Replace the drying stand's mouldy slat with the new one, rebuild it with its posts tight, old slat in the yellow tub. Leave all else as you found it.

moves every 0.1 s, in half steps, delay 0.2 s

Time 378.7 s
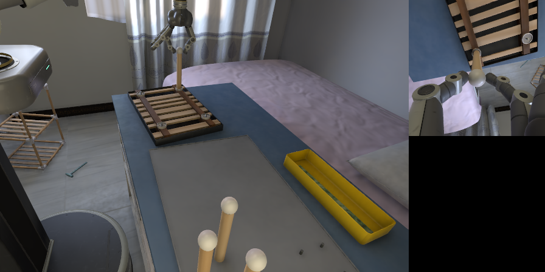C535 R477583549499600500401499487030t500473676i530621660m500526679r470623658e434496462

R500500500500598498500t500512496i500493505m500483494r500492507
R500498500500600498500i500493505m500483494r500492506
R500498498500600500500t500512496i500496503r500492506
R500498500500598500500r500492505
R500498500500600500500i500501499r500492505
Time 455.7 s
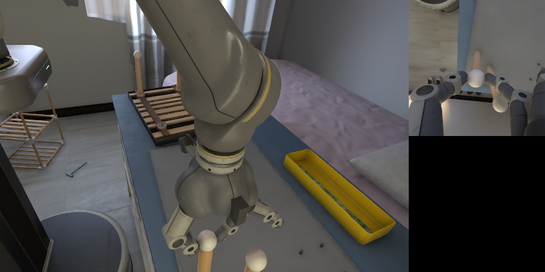C535 R509593312500600500589500546028t500471676i530618663m500523678r470622659e447471368

R500496500i500494504r500492506
R500486500i500495503r500492505
R500472504500498500500i500494504r500492505
R500456518500490500500i500494504m500480493r500492505
R499448540500482500500i500495503r500492505
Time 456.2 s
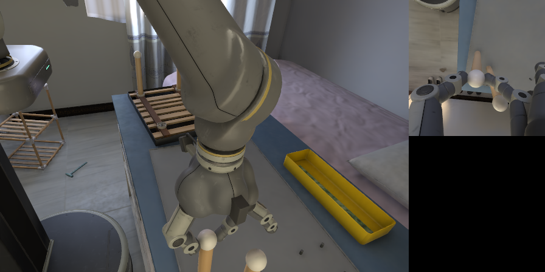C535 R509592311500600500589500546027t500472675i530609669m500522677r470610669e447470368

R500460572500470502500
R502476598500456502500
R505488614500450500500
R503490618500448500500i500498501m500479492r500499500
R501490620500446502500
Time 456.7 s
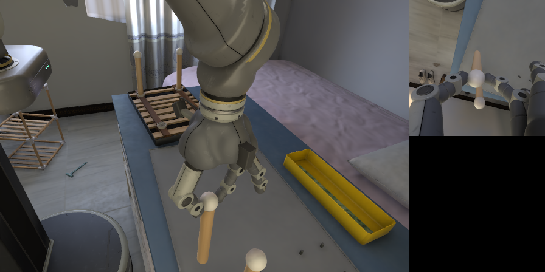C535 R509582326500600500576500565027t500472675i530602673m500522678r470599675e440461375

R501490620500446502500e481476546
R503492618500448502500r500497501e481480544
R503492618500448500500e481484538
R501490620500446500500
R501490620500446500500
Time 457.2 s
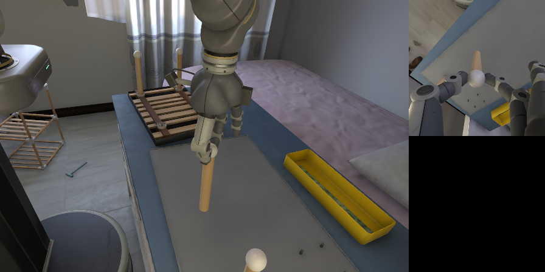C535 R510579359500600499534501594027t500472675i530601674m500522678r470597675e434453387

R503490620500448502500
R503490618500448502500
R503490618502448500500
R501490620502448500500
R501490620502446500500
